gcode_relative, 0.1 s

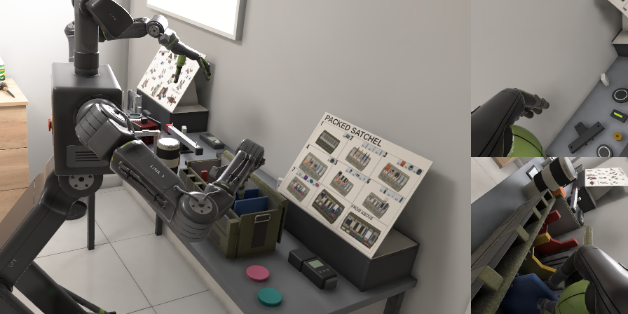R 460 -129 144, 33 8 -94, -12 99 4, 0, tips 15 36 124, 16 55 125, 7 45 62, -11 43 56, -22 42 51. L 420 355 372, 17 -2 -99, -97 17 -17, 96, tips 15 12 123, 21 -106 124, 4 -106 125, -13 -107 122, -28 -104 102. Base. Camera -80 -1362 814, 35 85 -38, 93 -34 12

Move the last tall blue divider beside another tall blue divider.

T1 M100 (thumb) -3.0 -13.0 5.0
T1 M100 (index) -3.0 12.0 6.0
